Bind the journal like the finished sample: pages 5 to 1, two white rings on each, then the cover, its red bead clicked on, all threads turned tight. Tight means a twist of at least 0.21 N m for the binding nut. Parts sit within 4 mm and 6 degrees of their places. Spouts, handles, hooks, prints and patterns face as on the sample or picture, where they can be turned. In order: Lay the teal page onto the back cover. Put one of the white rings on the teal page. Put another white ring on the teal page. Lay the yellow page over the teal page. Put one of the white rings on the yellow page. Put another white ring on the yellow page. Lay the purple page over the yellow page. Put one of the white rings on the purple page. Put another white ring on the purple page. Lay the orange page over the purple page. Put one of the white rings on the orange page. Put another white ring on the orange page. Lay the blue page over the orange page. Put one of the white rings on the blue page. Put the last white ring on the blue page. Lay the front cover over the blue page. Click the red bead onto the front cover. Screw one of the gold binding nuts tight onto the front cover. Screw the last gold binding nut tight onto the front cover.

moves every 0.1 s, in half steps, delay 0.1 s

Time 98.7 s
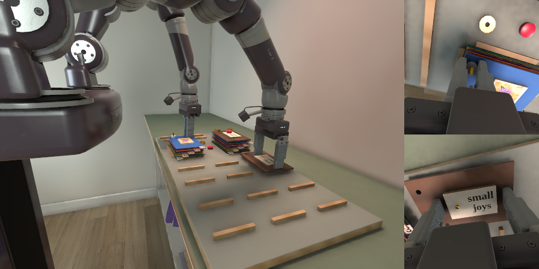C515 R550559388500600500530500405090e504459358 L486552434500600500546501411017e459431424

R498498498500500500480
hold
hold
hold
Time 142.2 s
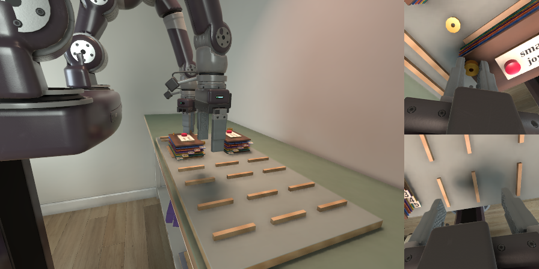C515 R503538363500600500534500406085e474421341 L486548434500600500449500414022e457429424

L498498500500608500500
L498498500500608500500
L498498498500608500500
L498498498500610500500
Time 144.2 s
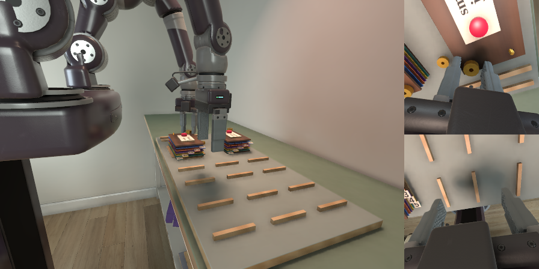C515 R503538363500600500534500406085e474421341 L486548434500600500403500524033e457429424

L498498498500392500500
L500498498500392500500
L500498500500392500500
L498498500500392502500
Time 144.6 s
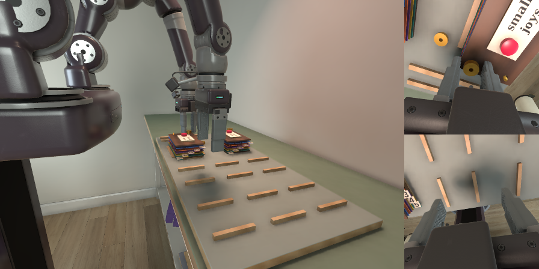C515 R503538363500600500534500406085e474421341 L486548434500600500415500447033e457429424

L498500498500392502500
L498500498502392500500
L498498498502392500500
L498498498500392500500
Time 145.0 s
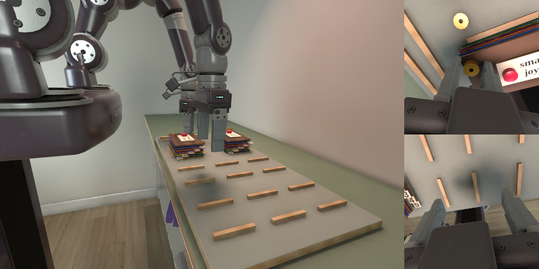C515 R503538363500600500534500406085e474421341 L486549434500600500490500401033e457429424

L500498500500392500500
L500498500500392500500
L498498500500392500500
L498498498500392500500
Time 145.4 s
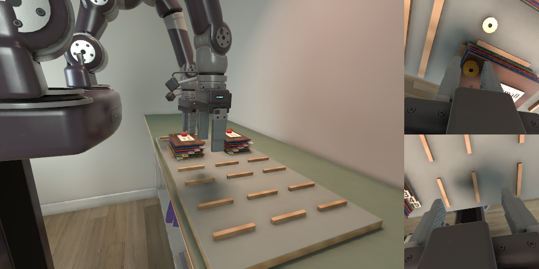C515 R503538363500600500534500406085e474421341 L486548434500600500565500424033e457429424

L498498498500392500500
L498498498500392500500
L498498498502392500500
L498498500502392500500
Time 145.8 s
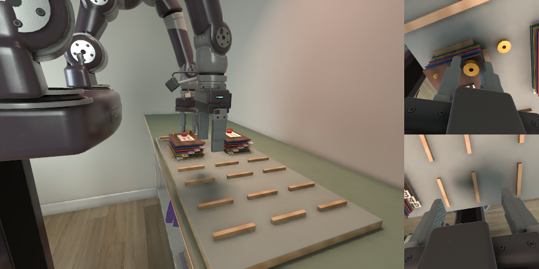C515 R503538363500600500534500406085e474421341 L486548434500600500600500494033e457429424

L500498500500392500500
L500500498500392500500
L498500498502392500500
L498498498502392500500
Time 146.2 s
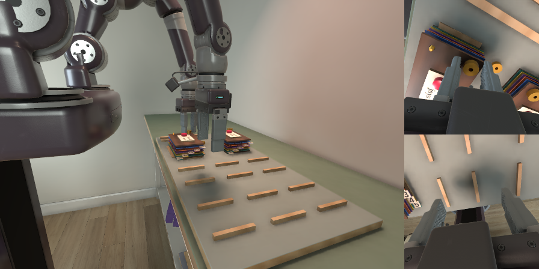C515 R503538363500600500534500406085e474421341 L486549434500600500574500568033e457429424

L498498500500398498500
L498498500500436498500
L498498498500476500500
hold
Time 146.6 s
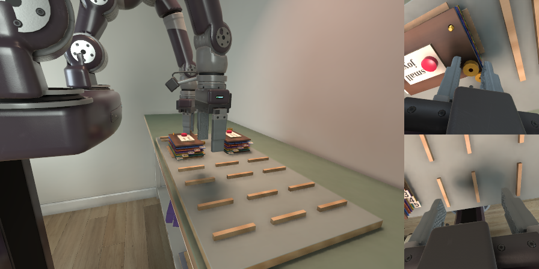C515 R503538363500600500534500406085e474421341 L486548434500600500524500597033e457429424

hold
hold
L498498500500502500467
hold
hold
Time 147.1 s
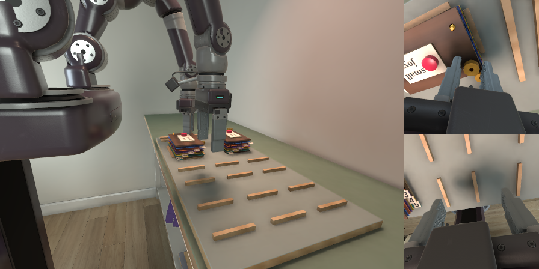C515 R503538363500600500534500406085e474421341 L486548434500600500524500597022e457429424

hold
L500498500500524500500
L500498500500566500500
L498498498500596500500
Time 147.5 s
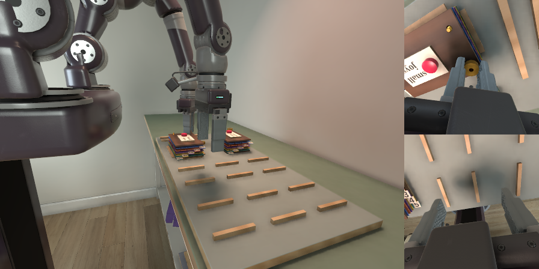C515 R503538362500600500534500406085e474421341 L486548434500600500537500593022e457429424

L498498498500606500500
L498498498500608500500
L498498498500610500500
L498498498500610500500
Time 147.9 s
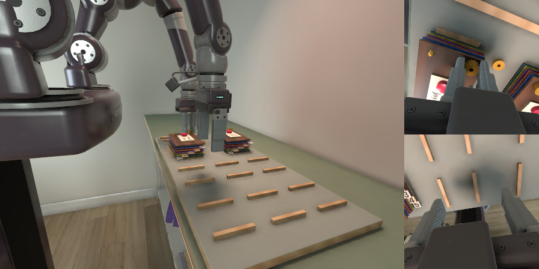C515 R503538363500600500534500406085e474421341 L486548434500600500592500540022e457429424

L498498500498608500500
L498498500498608500500
L498498498500608500500
L498498498500608500500
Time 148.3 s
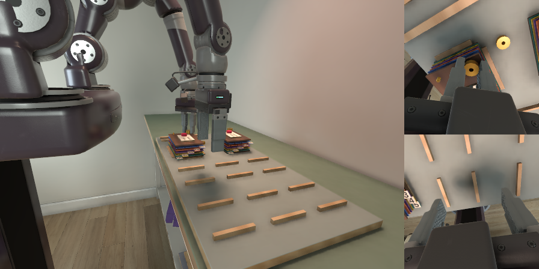C515 R503538362500600500534500406085e474421341 L486548434500600500592500461022e457429424

L498498498498608500500
L500498500498608500500
L500498500500610500500
L498498500500608500500
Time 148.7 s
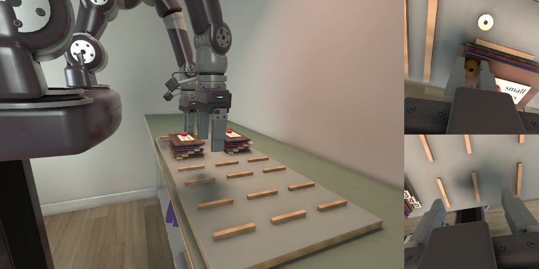C515 R503538363500600500534500406085e474421341 L486548434500600500545500410022e457429424

L498498498500608500500
L498498498498608500500
L498498498498610502500
L498498500500608502500
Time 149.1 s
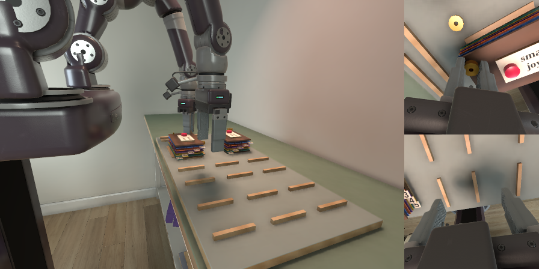C515 R503538363500600500534500406085e474421341 L486548434501600500457500410022e457429424

L498500498500608500500
L498500498500608500500
L498498500500608500500
L498498500500608500500
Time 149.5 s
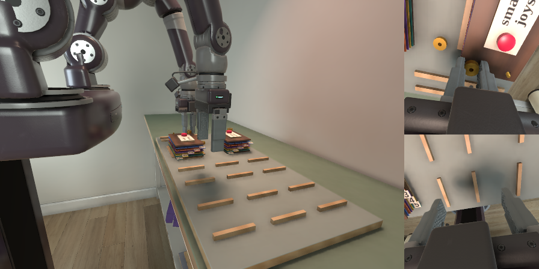C515 R503538363500600500534500406085e474421341 L486549434501600500405501469022e457429424

L498498500500610500500
L498498498500610500500
L498498498500608500500
L498498500500584500500
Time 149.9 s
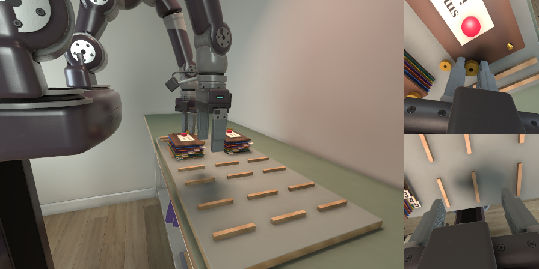C515 R503538363500600500534500406085e474421341 L486549434500600500412501547022e457429424

L498498500500542500500
hold
hold
L498498498500500502511
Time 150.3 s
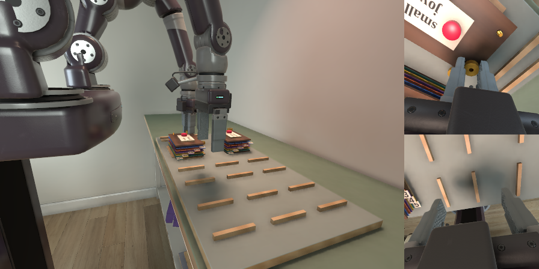C515 R503538362500600500534500406085e474421341 L486549434501600500429501570022e457429424

hold
L500498500500492500500
L500500500502454500500
L498500498502414500500
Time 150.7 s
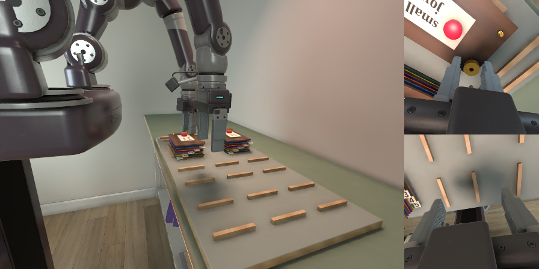C515 R503538363500600500534500406085e474421341 L486548434500600500425500566033e457429424

L498498498500396500500
L498498498500392500500
L498498500500392500500
L498498500500392500500
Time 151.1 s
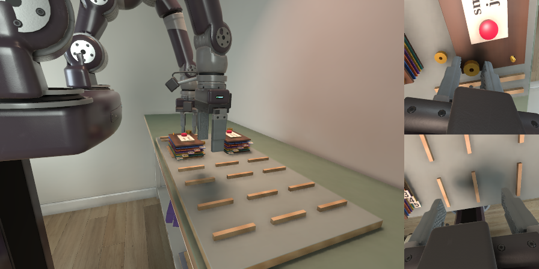C515 R503538363500600500534500406085e474421341 L486549434500600500400500495033e457429424

L498498498500392500500
L498498498500392500500
L498498498500392500500
L500498500500392500500
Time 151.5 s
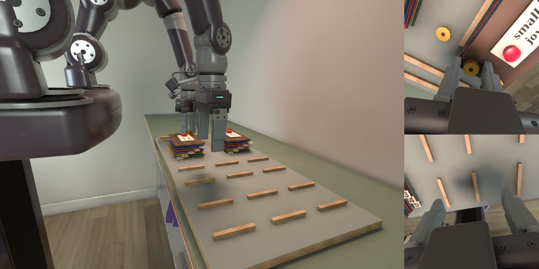C515 R503538363500600500534500406085e474421341 L486549434500600500434500425033e457429424

L500498500500392500500
L498498500500392500500
L498500498500392502500
L500500498500392502500
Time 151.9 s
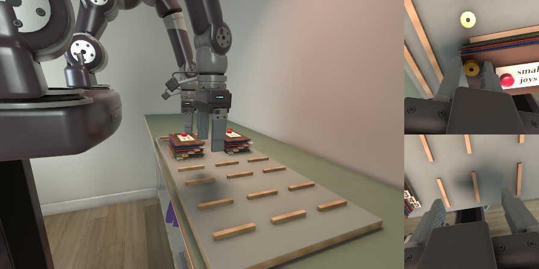C515 R503538363500600500534500406085e474421341 L486549434500600500509500400033e457429424

L500498498502392500500
L498498498502392500500
L498498498500392500500
L498498500500392500500
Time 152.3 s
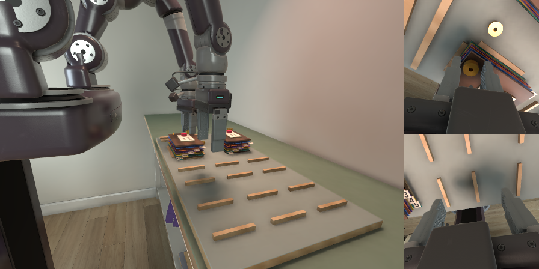C515 R503538363500600500534500406085e474421341 L486549434500600500578500437033e457429424

L498498500500392500500
L498498500500392500500
L498498498500392500500
L498498498502392500500
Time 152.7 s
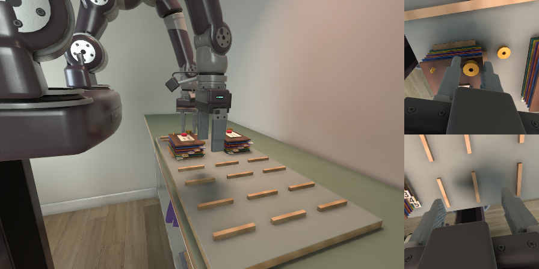C515 R503538363500600500534500406085e474421341 L486548434500600500599500513033e457429424

L498500498502392500500
L498500498500392498500
L500498500500394498500
L500498500500400500500
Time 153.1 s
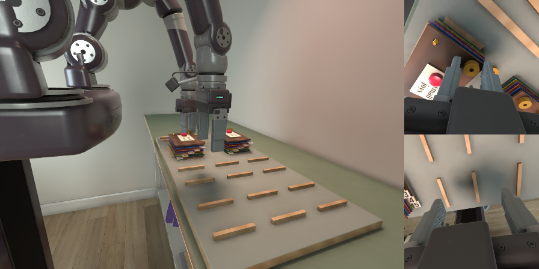C515 R503538363500600500534500406085e474421341 L486549434500600500560500580033e457429424

L500498500500436500500
L498498498
hold
hold
